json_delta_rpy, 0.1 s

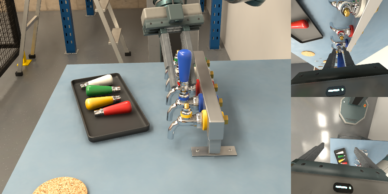R 478 -212 360, 0 0 -100, 0 100 0, 128. L 846 61 112, 61 20 -77, -30 95 0, 30. Camera 1564 72 471, -87 -11 -48, -11 99 -4

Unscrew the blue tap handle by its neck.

{"left": {"position": {"x": 0.2, "y": 1.4, "z": 0.1}, "rotation": {"roll": -0.1, "pitch": 0.4, "yaw": -9.8}}}
